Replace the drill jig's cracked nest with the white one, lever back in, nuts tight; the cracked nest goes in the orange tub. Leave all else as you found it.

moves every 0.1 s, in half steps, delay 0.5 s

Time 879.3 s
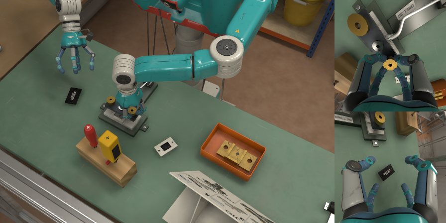C557 R421754461509572432402496483084t500451623i549500623m500549623r451500623e381725560 L469763422500600500553500585023t500519622i519500622m500482621r482500621e540703430

L500498502m500497500r497500500
Lt500502500i502500500
Lt500502501i502500501m500497501r498500501
L502498502500472500500t500503501i503500501m500497501r497500501
L502496502500426500500i503500501m500497501r497500501
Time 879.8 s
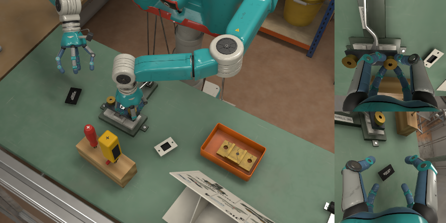C557 R421754461509572432402496483084t500451623i549500623m500549623r451500623e381725560 L469763422500600500597500526028t500522623i521500622m500480622r479500622e540702430

L502496500498394500500m500497501
L500496500498384500500
L500496502500384500500r499500500e500510502
L500496502500384500500
L502498502498384500500
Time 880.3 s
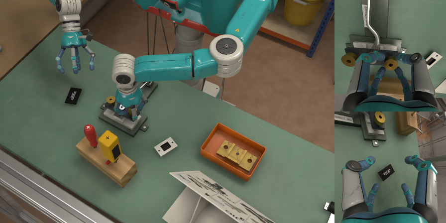C557 R421754461509572432402496483084t500451623i549500623m500549623r451500623e381725560 L469763422500600500587500549037t500526623i525500622m500475623r475500623e540702430

L502498502498382500500
L502496502498382502500
L500496500498382502500
L500496500500384500500
L500498502500384500500
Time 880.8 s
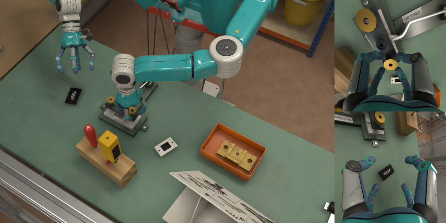C557 R421754461509572432402496483084t500451623i549500623m500549623r451500623e381725560 L469762422500600500496500600039t500526623i526500623m500474623r474500623e540704430

L502498502498384500500
L502498502498384500500
L502496502498382500500e502510500
L500496502498382500500
L500498502500382502500
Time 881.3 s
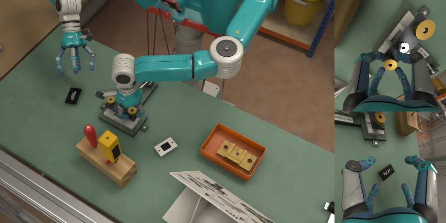C557 R421754461509572432402496483084t500451623i549500623m500549623r451500623e381725560 L469762422500600500409500540039t500526623i526500623m500474623r474500623e540704430

L500496500498384502500
L502496500498384500500
L500496502500384500500
L500498502500382500500
L502498502500382500500
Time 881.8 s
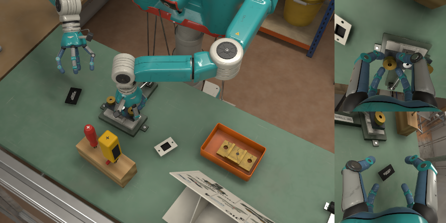C557 R421754461509572432402496483084t500451623i549500623m500549623r451500623e381726560 L469762422500600500423500436039t500526623i526500623m500474623r474500623e540706430

L502498502498384500500e500516504
L500498502498384500500
L500498502500382500500t500495500i496500500m500505500r504500500
L500498502500382502500
L500498502498410500500t500495500i496500500m500505500r504500500
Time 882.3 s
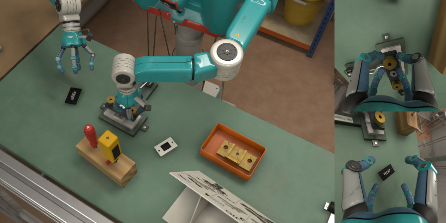C557 R421754461509572432402496483084t500451623i549500623m500549623r451500623e381726560 L469762422500600500523500403039t500526623i526500623m500474623r474500623e540708430

L502496500498456500500t500496500i496500500m500504500r504500500
Lt500497498i497500499m500504498r503500499
L500498502t500490495i488500494m500513493r512500494
L500498502500528500500t500490495i487500494m500513493r512500494
L500496502502574500500t500488494i484500492m500515492r514500493
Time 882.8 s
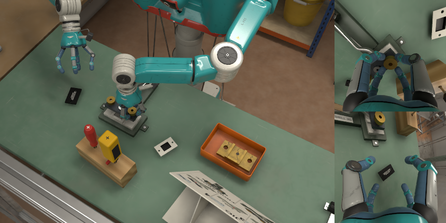C557 R421754461509572432402496483084t500451623i549500623m500549623r451500623e381725560 L469763422500600500595500469030t500522623i523500623m500478623r477500623e540711431

L500496502502606500500t500486493i482500491m500517491r516500492
L500496502500616500500m500518491r517500492
L500496502500618500500i482500491r516500492
L500496502500616500500
L500496500500616500500
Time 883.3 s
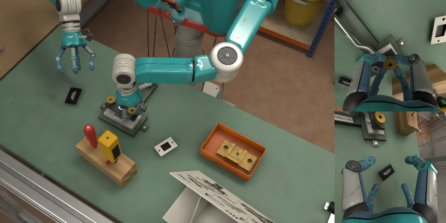C557 R421754461509572432402496483084t500451623i549500623m500549623r451500623e381725560 L469763422500600500587500450024t500520622i519500622m500482621r482500621e540710431

L500496500500618500500
L500496500500618500500t500485493i480500490m500520490r517500491
L500496500500616500500t500484491i477500487m500523487r520500488
L500496500500618500500t500482490i475500485m500525485r523500487
L500496500500618500500t500481489i474500484m500527483r524500485
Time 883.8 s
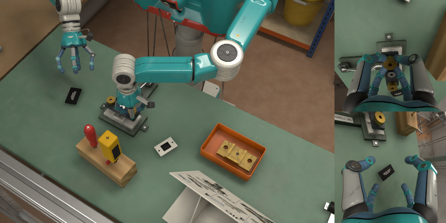C557 R421754461509572432402496483084t500451623i549500623m500549623r451500623e381725560 L469763422500600500495500400023t500519622i519500622m500482621r482500621e540708430

L500496500500616500500
L500496500502616500500
L498496500502618500500e498504502
L498496500500618500500
L498496500500618500500
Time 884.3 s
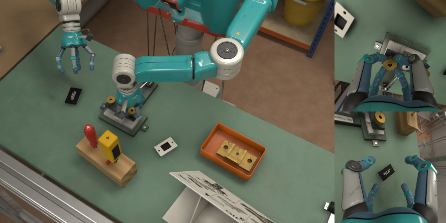C557 R421754461509572432402496483084t500451623i549500623m500549623r451500623e381725560 L469763422500600500408500460023t500518622i519500621m500482622r482500621e540705430

L498496500500616500500
L498496502500618500500
L498496502500618500500
L498496502502616500500
L498496502502616500500
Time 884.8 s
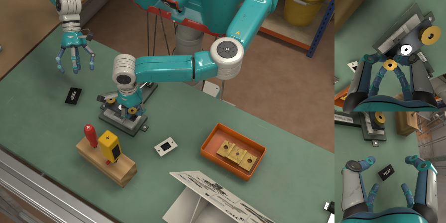C557 R421754461509572432402496483084t500451623i549500623m500549623r451500623e381725560 L469763422500600500423500564023t500518622i519500621m500482622r482500621e540705430

L498496502502618500500
L498496502500618500500
L498496502500618500500t500490495i486500493m500514493r513500493
L500496502500618500500t500499500i499500500m500500501r501500500
L500496502500592500500t500501500i501500500m500499500r499500500
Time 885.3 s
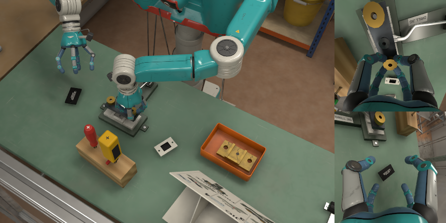C557 R421754461509572432402496483084t500451623i549500623m500549623r451500623e381725560 L469763422500600500522500597023t500518622i519500621m500482621r482500621e540703430

L500498502500544500500t500502500i502500500m500497500r498500500
L500498502t500503499i503500499m500497499r497500499
Lr498500500
Lm500498500r498500500
L502496502500474500500t500502501i502500501m500497501r498500501
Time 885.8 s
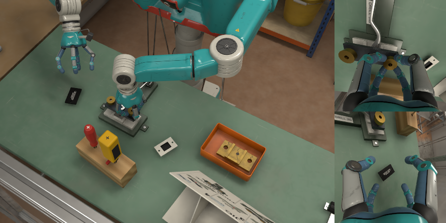C557 R421754461509572432402496483084t500451623i549500623m500549623r451500623e381725560 L469763422500600500595500530026t500521623i520500622m500481622r481500622e540702430

L502496502500426500500t500502501i503500501m500496501r497500501
L500496502500394500500t500502501i503500502r497500502
L500496502500384500500t500502500r497500501e498512502
L502498502498384500500m500498501
L502498502498384500500t500501500
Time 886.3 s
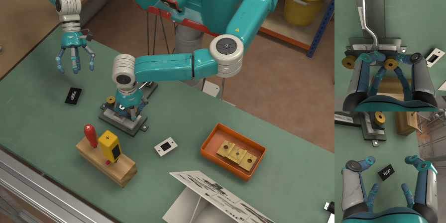C557 R421754461509572432402496483084t500451623i549500623m500549623r451500623e381725560 L469763422500600500594500533033t500524622i523500621m500478622r478500621e540702430

L500496502500382500500
L500496500500382500500
L502498500498382500500
L502498502498384500500
L502496502498384502500
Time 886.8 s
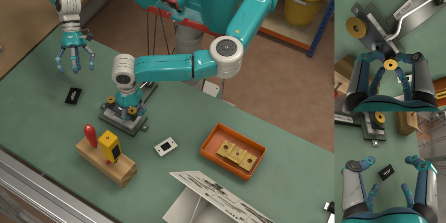C557 R421754461509572432402496483084t500451623i549500623m500549623r451500623e381725560 L469763422500600500518500598039t500526623i526500623m500474623r474500623e540704430

L500496502498384502500
L500498500498382500500
L500498502500382500500
L502496502500382500500
L502496502498384500500
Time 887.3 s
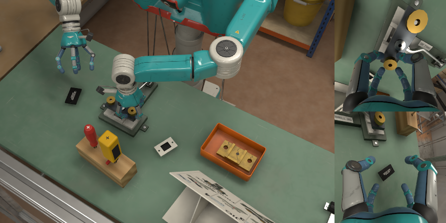C557 R421754461509572432402496483084t500451623i549500623m500549623r451500623e381725560 L469763422500600500420500560040t500527623i526500623m500473623r474500623e540705430

L500496502498384500500
L500496502498384502500
L500498500498382500500
L502498500500382500500
L502498502500384500500e500516502
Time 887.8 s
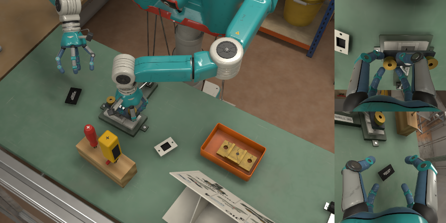C557 R421754461509572432402496483084t500451623i549500623m500549623r451500623e381725560 L469763422500600500411500455040t500527623i526500623m500473623r474500623e540706430

L500496502498384500500
L500498502498382500500
L500496502498382502500
L502498502500384502500t500496501i495500500m500505500r504500501
L502498502500384500500
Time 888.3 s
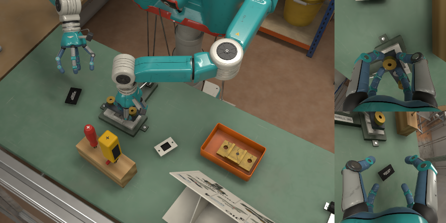C557 R421754461509572432402496483084t500451623i549500623m500549623r451500623e381725560 L469763422500600500500500400040t500527623i526500623m500473623r474500623e540708430

L500498502500410500500t500495500i495500500m500506500r505500500
L500498502500458500500t500497499i496500499m500504499r504500499
L502498500500488500500t500490496i486500494m500514494r514500494
Lt500483491i477500487m500523487r523500487
L500496502500528500500t500483491i476500486m500523486r524500486
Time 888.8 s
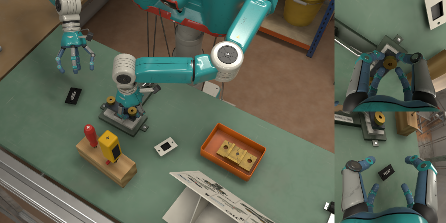C557 R421754461509572432402496483084t500451623i549500623m500549623r451500623e381725560 L469763422500600500590500456034t500524624i523500623m500476623r476500624e540710431

L500496502500574500500t500484492i477500487m500521488r522500488
L500494502500606500500t500487494i481500490m500518491r518500491
L500494502500616500500i480500490r519500491
L500496500500618500500t500486493r519500490
L500496500500618500500i479500488m500520489r520500489
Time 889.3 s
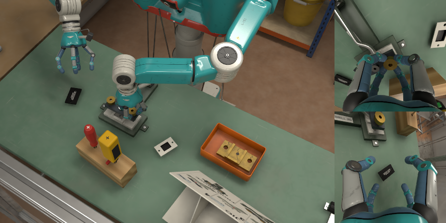C557 R421754461509572432402496483084t500451623i549500623m500549623r451500623e381725560 L469763422500600501594500467023t500519622i519500622m500482621r482500622e540710431

L500496500500618500500t500484492i476500487m500522488r522500488
L500496500502616500500t500483491i474500485m500524486r524500486
L500496500502616500500t500482490i474500484m500525485r524500485
L500496500500616500500t500483491i475500485m500524486r524500486
L500496500500616500500t500484491r523500486
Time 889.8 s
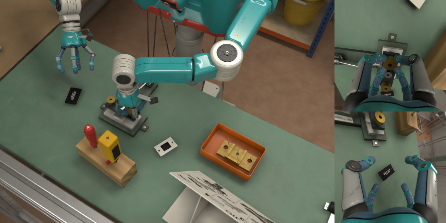C557 R421754461509572432402496483084t500451623i549500623m500549623r451500623e381725560 L469763422500600500517500401023t500519622i519500622m500482622r482500622e540708430

L500496500500618500500
L498496500500618500500t500484492i476500486m500523487r522500487e500500500
L498496500502618500500
L498496500502616500500
L498496502500618500500
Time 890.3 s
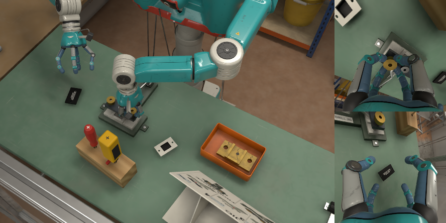C557 R421754461509572432402496483084t500451623i549500623m500549623r451500623e381725560 L469763422500600500420500440023t500519622i519500622m500482622r482500622e540706430

L498496502500618500500
L498496502502616500500t500485492i477500487
L498496502502616500500m501522487r522500488
L498496502500618500500i478500488m501522488
L498496502500618500500m501522488
